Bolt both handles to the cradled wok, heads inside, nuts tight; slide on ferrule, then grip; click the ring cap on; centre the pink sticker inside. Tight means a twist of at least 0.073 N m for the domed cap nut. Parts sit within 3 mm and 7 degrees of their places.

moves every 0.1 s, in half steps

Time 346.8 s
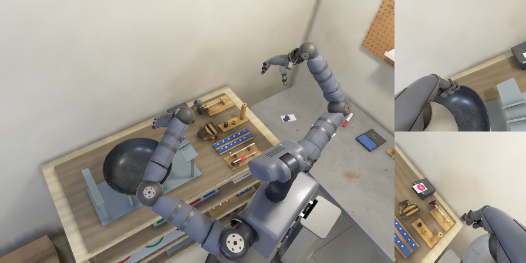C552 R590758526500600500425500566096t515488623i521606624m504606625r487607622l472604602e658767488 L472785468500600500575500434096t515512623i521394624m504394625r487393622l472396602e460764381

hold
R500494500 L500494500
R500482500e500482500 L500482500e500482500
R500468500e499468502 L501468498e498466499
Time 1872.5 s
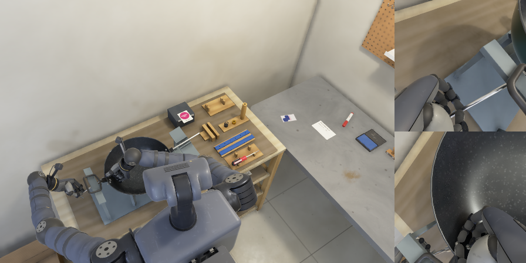C552 R400831436418547467527582550000t518535606i520553607m506544565r490541558l479541553e511804436 L371849423571560462502444417000t517461605i519447607m507455563r490457556l478459551e373786355

R499500497475514491500 L504498502525486509500e468506420
R497500497470518489500m500501498r499501499l500501498 L503496499530482511500
R497498497469518486500 L503496497532482512500
R499500497469516486500 L502498496532482512500
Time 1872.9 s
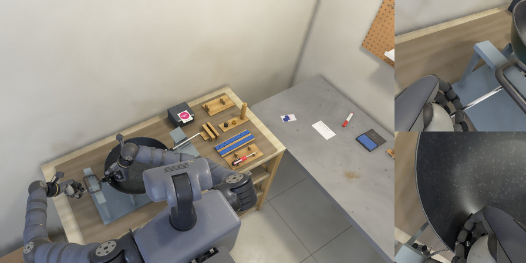C552 R400831436418547467540588527000t517535606i520553607m506544563r490542556l478542551e507803434 L372849424568572485517465408000t517461605i519447607m507455563r490457556l478459551e367788338

R498500499468518488500m500501499r500502499 L501500498530482511500
R498500499468518488500e481490498 L501500498530482511500
R498500499468518488500 L501500498530482511500
R498500499468518488500 L501498498530482511500
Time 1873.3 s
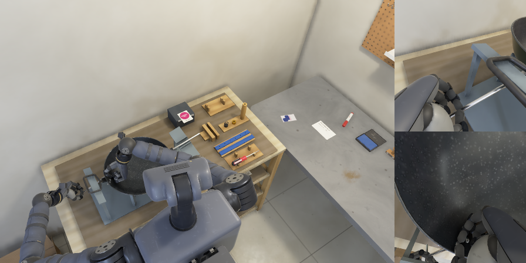C552 R400831436418547467549587501000t517535606i520553607m506545562r490543556l478542551e503802433 L372849425562578511532488406000t517461605i519447607m507455563r490457556l478459551e366790323

R498500499473516488500 L501500498531482514500
R498500499484510493500 L501500498531482514500
L501500498530482511500
R500502500498500499500 L503500499530484511500
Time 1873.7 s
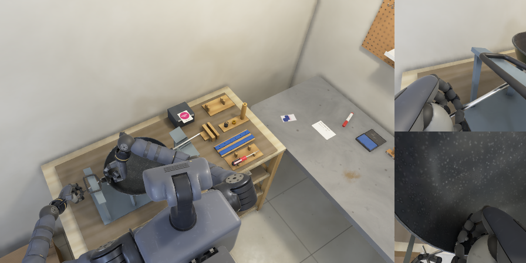C552 R400830435418547467553584489000t517535606i520553607m506545562r490543556l478542551e501801432 L371849425551578536544512411000t517461605i519447607m507455563r490457556l478459551e367792312

L503500499532484512500
L503500499532482512500
L504500500530482511500
L505498502530484511500
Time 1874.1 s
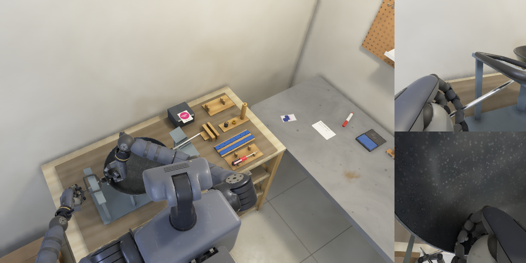C552 R400830435418547467553584489000t517535606i520553607m506545562r490543556l478542551e501801432 L371849426538571559552536423000t518461605i519447607m507455563r490457556l478459551e372798305

L505500504530484511500
L502502501532482512500
L501502498532482512500
L500504496530482511500
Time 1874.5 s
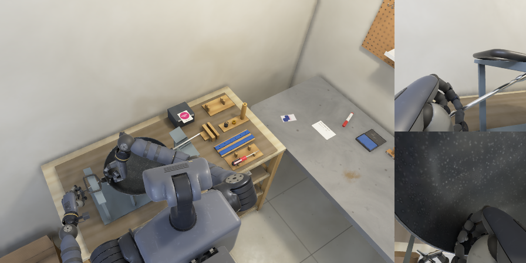C552 R400830435418547467553584489000t517534606i520553607m506545562r490543556l478542551e501801433 L371848427523558578557557441000t518461605i519447607m507455563r490457556l478459551e401823303

L499504497529482513500
L499504497529482513500
L501504498528482510500
L500502500519488506500
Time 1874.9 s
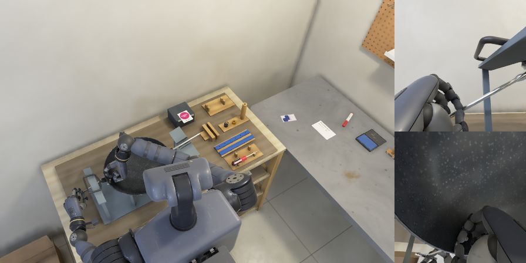C552 R400830435418547467553584489000t517534607i520553607m506545562r490543556l478542551e500801432 L371848427508542590558572461000t518461605i519447607m507455563r490457556l478459551e430834316

L500500500507496503500
hold
R498500499
Rt501504498i500498499
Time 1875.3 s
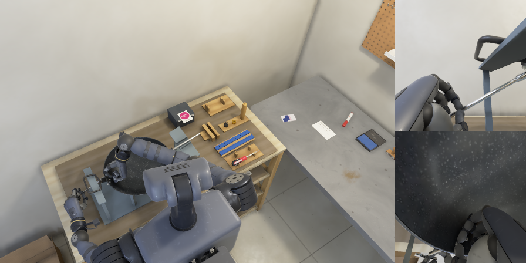C552 R400831435418547467553584489000t518534607i520553607m506545562r490543556l478542551e500801432 L370848427507541591558573463000t518461605i519447607m507455563r490457556l478459551e433834318

R500500500t500501500i500499500
R502500501t500499500i500501500 L499498502498502499500
Rt500498500i500502500 L499498502487508494500
R502498501502500501500t500496500i500504500 L499498502475514491500
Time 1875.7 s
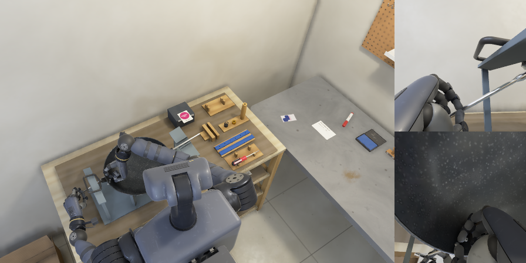C552 R401831436418547467553584489001t517533607i519554607m506545562r490543556l478542551e501801433 L371848427512547588558568456000t518461605i519447607m507455563r490457556l478459551e429834316

R502498501513494506500t500497500i499506500m500499502r500499501l500499501 L500498500472518490500
R500500500524486511500t500501500i499506501m500499505r500499502 L500496500471518487500e352442433
R500500500530482511500m500499506r500498506l501498505 L501496503471518487500
R502502501530482511500m500500506r500499504l501499504 L501498503470518489500
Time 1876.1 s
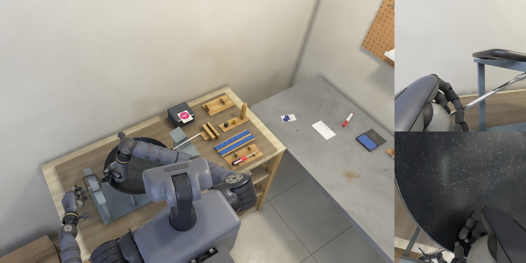C552 R401830436418547467547588509004t517533607i519560608m506544568r490541560l478540554e503802433 L371848427528563573556552435000t518461605i519447607m507455563r490457556l478459551e400822303

R502502501529482513500m500500506r500499507l501499506 L502498501468518488500t506475482i508527471
R502500501529482513500m500500505r500499505 L499500497469516486500
R502500501530484511500r500499503l500499503 L497500497469516486500e416410526
R502500501530484511500r500500501 L499502497468518488500
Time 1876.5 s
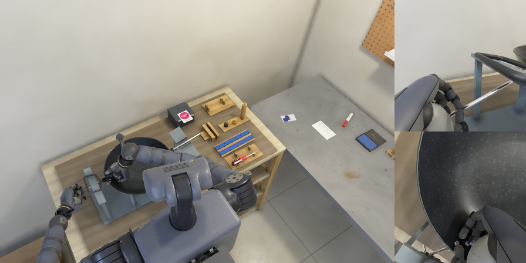C552 R401831436418547467536587535004t517533607i518561608m506544573r490540565l479539559e508803435 L371849426542574553550530419000t518461605i519447607m507455563r490457556l478459551e374800305

R500500500532484512500r500500501l500500501 L496500498468518488500
R500500500527484512500m500500501 L500500500469518486500
R500500500516490507500 L499500502468518488500
L501500503468518488500
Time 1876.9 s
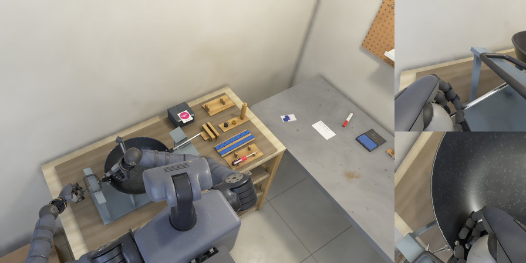C552 R401831436418547467526582551004t517533607i518561608m506544574r490540566l479539559e511804435 L371849425555579528540505409000t518461605i519447607m507455563r490457556l478459551e369795312

R500500500 L501498503470518489500
R500500500500500500500 L499498502471516487500
Ri499500500 L499500502470516489500
L501500503470518489500
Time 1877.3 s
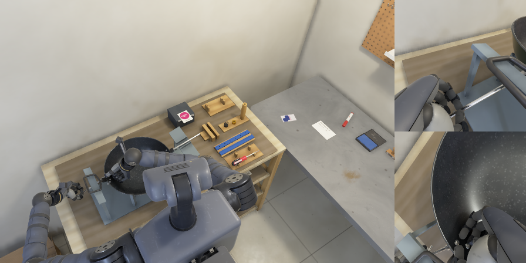C552 R401831436418547467526581552004t517533607i518561608m506544574r490540566l479539559e511804435 L372849425564577503528481406000t518461605i519447607m507455563r490457556l478459551e368793323

L501500503468518488500
L499500502468518488500
L499500502470518489500
L499500502470518489500
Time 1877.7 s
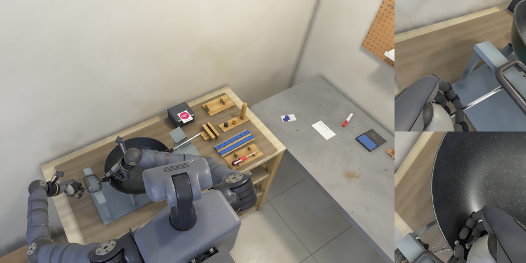C552 R401831436418547467527582551004t517533607i518561608m506544574r490540566l479539559e511804435 L372849424570568477512458410000t518461605i519447607m507455563r490457556l478459551e369791339

R498500499 L502500501470518489500
R498502499e498494504 L502500501472516490500
R498502499 L502498501483510494500
hold
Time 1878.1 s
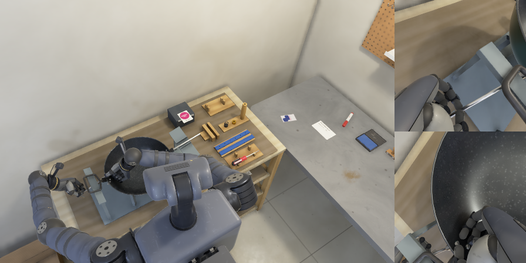C552 R401831436418547467526582551004t517533607i518560608m506544574r490540566l479539559e511804436 L372848424571558460501443418000t518461605i519447607m507455563r490457556l478459551e374787355

hold
R497500497 L498500499500500500500
hold
hold
